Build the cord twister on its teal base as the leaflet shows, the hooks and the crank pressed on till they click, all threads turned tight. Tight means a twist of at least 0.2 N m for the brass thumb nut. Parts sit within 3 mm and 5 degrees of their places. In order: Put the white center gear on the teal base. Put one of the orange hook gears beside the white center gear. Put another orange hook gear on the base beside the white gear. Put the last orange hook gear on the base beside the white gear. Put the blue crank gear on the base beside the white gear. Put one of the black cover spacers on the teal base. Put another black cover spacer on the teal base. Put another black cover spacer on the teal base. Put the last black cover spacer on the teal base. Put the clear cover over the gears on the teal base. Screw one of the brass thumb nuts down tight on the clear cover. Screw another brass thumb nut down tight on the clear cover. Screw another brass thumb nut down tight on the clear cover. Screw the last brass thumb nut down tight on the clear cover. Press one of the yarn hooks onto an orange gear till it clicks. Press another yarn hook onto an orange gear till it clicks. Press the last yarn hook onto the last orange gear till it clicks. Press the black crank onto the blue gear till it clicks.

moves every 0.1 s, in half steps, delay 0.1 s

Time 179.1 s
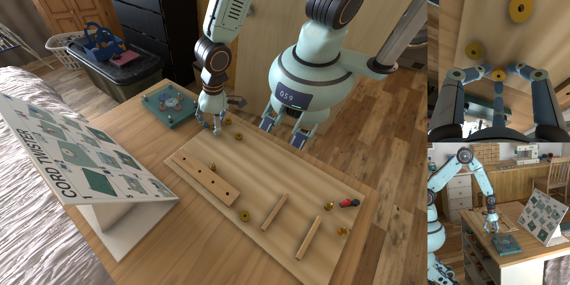C551 R504620368500600500428500430035t500474647i522513646m478513647e542480387

Rt500505500i496497500m505497500
Rt500505500i496497500m505497500
Rt500505500i496497500m505497500
Rt500505500i496498500m505497500
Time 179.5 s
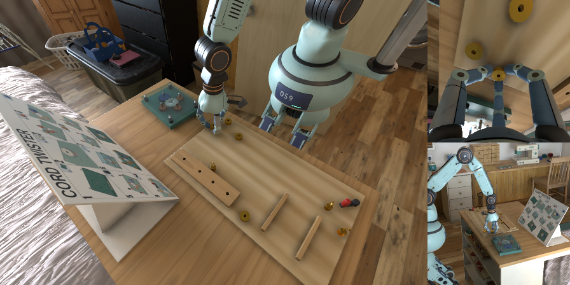C551 R504619368500600500428500430023t500480647i517510647m484510647e542480387

Rt500503499i496498498m505497498
Rt500508496i489494494m511493494
Rt500513493i483490490m517490489
Rt500514493i483490490m518490489
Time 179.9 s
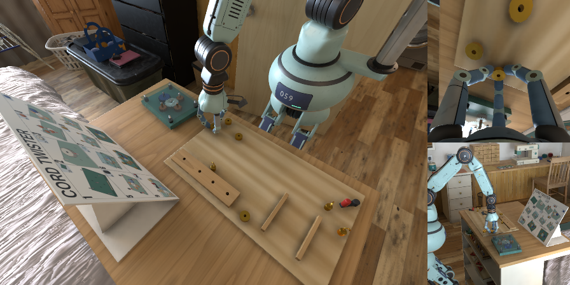C551 R504619368500600500428500430020t500482647i516509646m485509647e542480387

R500498500m517490489
R500494500m515489490
R500490500
R500482500
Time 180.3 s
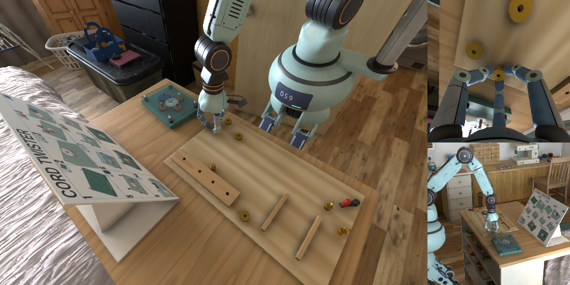C551 R504619368500600500428500430019t500482646i516509646m487509646e542479387

R500474500
R500466500
R499462502501498498500
R492458503501486498500
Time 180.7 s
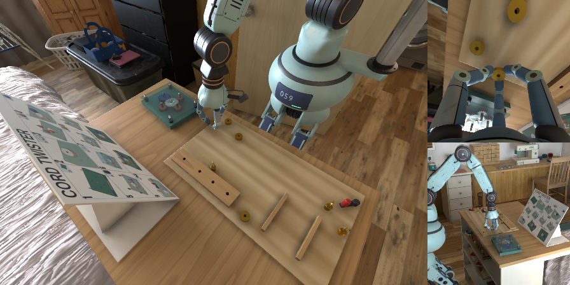C551 R504614368499600500428500430019t500482646i516509646m486509646e545476389

R483458503500472500500
R473464505500458500500
R464470505500448500500
R457478506500440500500
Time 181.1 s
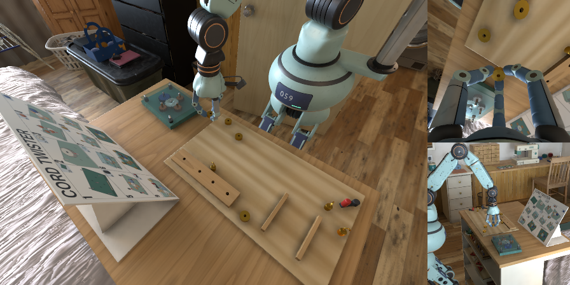C551 R501605369500600500444500417019t500482646i516509646m486509646e548472392

R456486508502436501500t500514493m514488491
R455492510502436501500
R454494509500434500500
R452498508500434500500
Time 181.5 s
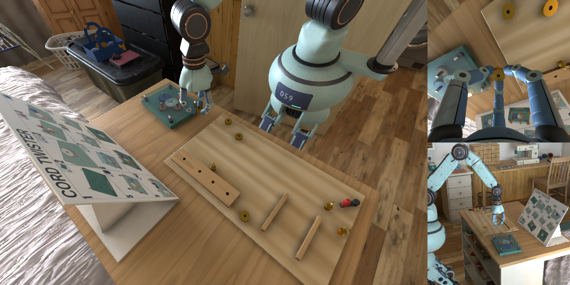C551 R490601370500600500494500400019t500482647i516509646m486508646e544475394

R452500508502434501500
R454502509502434501500
R454500509499434502500
R454502509499434502500
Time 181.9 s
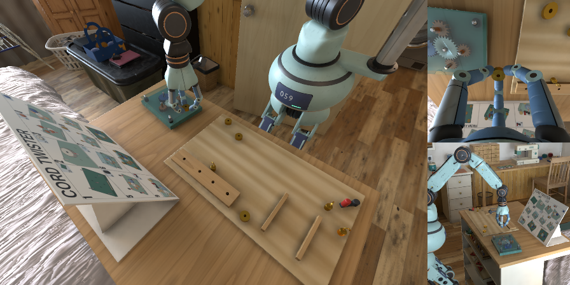C551 R481601372500600500537500407019t500482647i516509646m486508646e540478394

R454504509502436501500
R456508508502438501500
R462510506500444500500
R469514505499454502500
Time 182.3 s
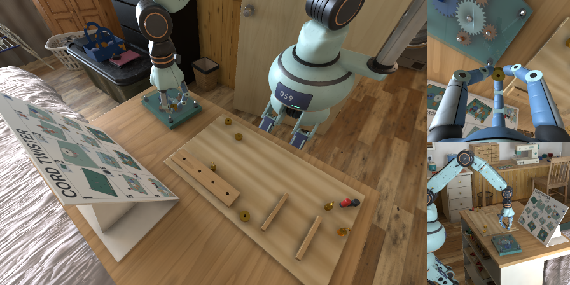C551 R470602374500600500580500440019t500482647i516509646m486508646e533484395

R480516504499464502500
R492516503500480500500
R497512501
hold
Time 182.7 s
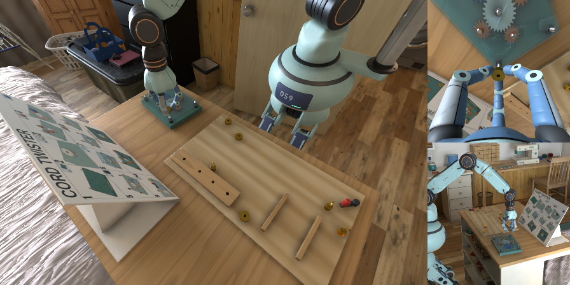C551 R466605374500600500591500458019t500482647i516509646m486508646e530487395

Ri485490491m514488491
hold
hold
R501502498
R503506499
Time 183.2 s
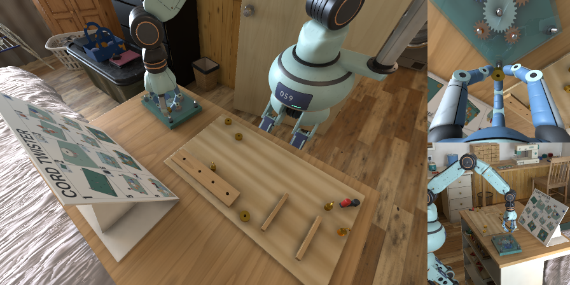C551 R466606374500600500591500458019t500482647i516508646m486508646e530488395

R503510499
R501510498
R500508500
R500508500
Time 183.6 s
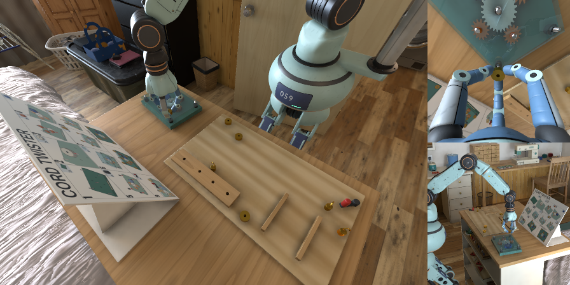C551 R466608374500600500591500458019t500482647i516508646m486508646e529488394

R500510500
R500510500
R500508500
R500508500
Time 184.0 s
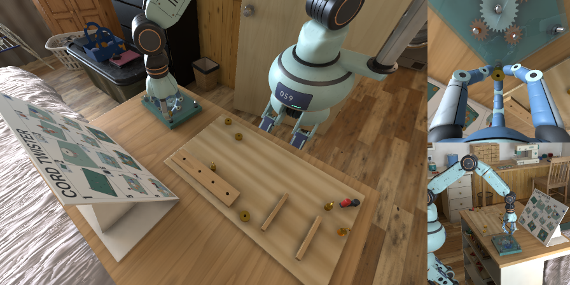C551 R466610374500600500591500458019t500482647i516508646m486508646e528490394

R500508500
R500510500
R500508500
R500500500
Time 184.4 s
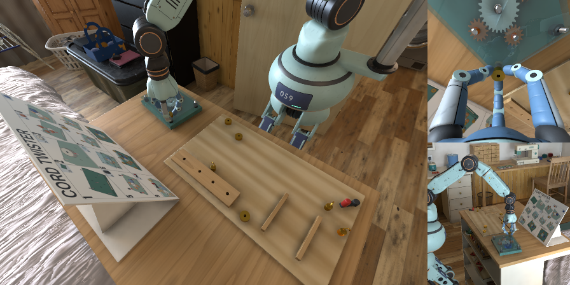C551 R466611374500600500591500458019t500482646i516508646m486508646e528490394

hold
hold
hold
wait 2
R498502499500548500500
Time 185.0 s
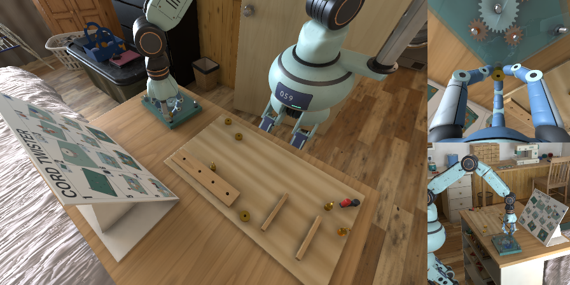C551 R467611374500600500591500458019t500482646i516508646m486508646e528490394

R498502499500598500500t500514493i488491493m511489492
R500502500500616500500t500512494i489492495m510489494
R499502502498618499500i490493495m509490494
R499500502498618499500t500511494m508491494
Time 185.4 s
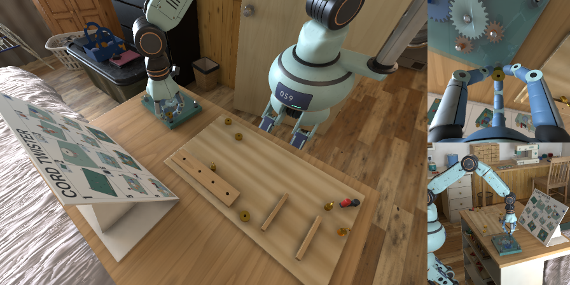C551 R466611374500600500553500415019t500482646i516508646m485508646e528490394

R499502502500618500500t500511495i490494495m508491495
R500502500500618500500i491494495
R500500500498618499500
R499500502498618499500t500510496i492494496m508491495
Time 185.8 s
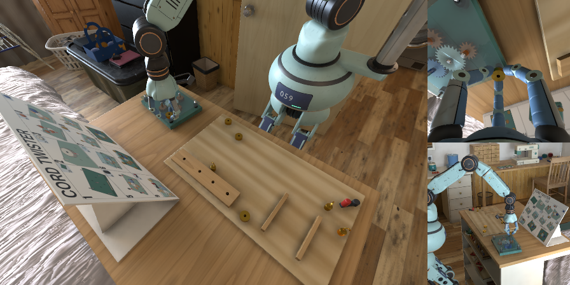C551 R466611374500600500457500410020t500482646i516508646m485508646e528490394

R501502503500618500500
R502500501500618500500
R502500501498618499500
R502502501498618499500
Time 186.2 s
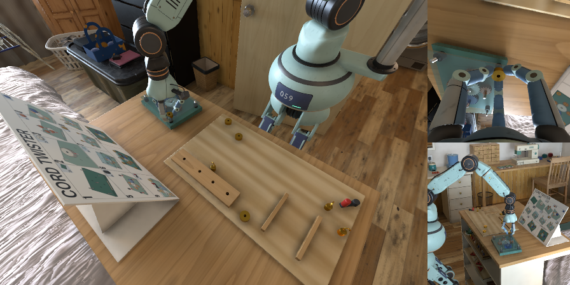C551 R466611374500600500403500477020t500482646i516509646m485508646e528490394

R502500501500618500500
R502500501500618500500
R502502501500618500500
R503500499498618499500
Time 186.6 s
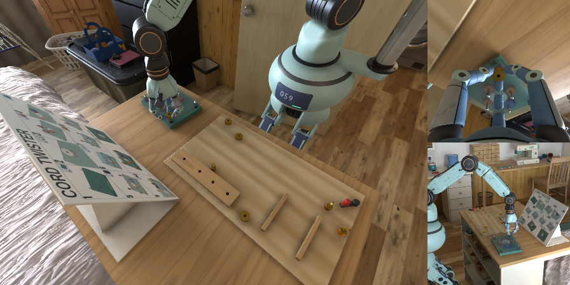C551 R466611375500600500421500562020t500482646i516509646m485508646e528490394

R503500499497618501500
R503500499500618500500
R503500499500618500500
R501500498500616500500
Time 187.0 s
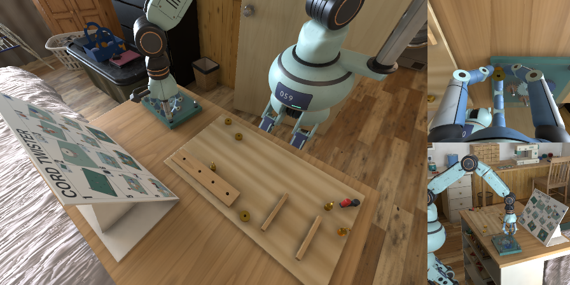C551 R466611375500600500499500600020t500482646i517509646m485508646e528490394

R501500498498616499500t500507497i493495497m505494497
R501500498498618499500t500503499i498498499m502498499
R501500498500610500500t500499500i501501500m499500500
R501500498500570500500t500497500i503502500m497501500
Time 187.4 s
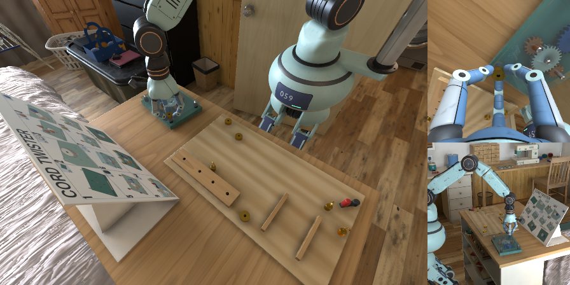C551 R467611374500600500576500565021t500481647i517508647m485509646e528490394

Rt500496500i503503500m496501500
R497500501500504500500
Rm497502500
R500500500
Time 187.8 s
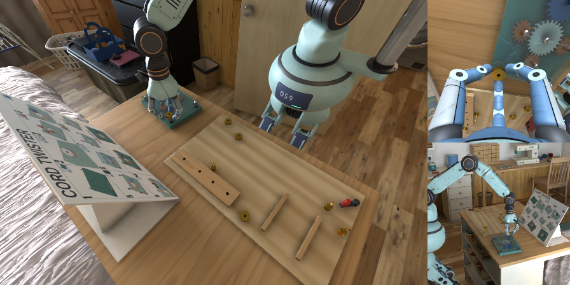C551 R466611374500600500588500548029t500477647i520511647m482510646e528490394

R502500501500490500500
R500500500500450500500m499501500
R500500500502406501500
R500502500502386501500
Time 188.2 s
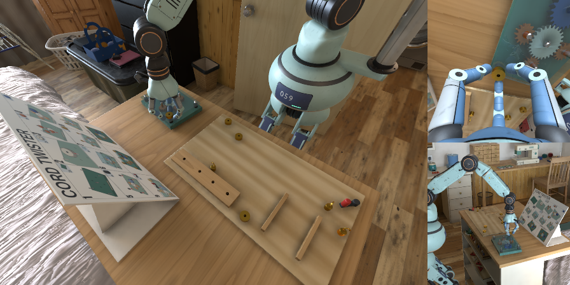C551 R467611374500600500579500562031t500477647i521511647m480512646e528490394

R500500500500384500500
R500500500500382500500
R500500500500382500500
R500500500500382500500
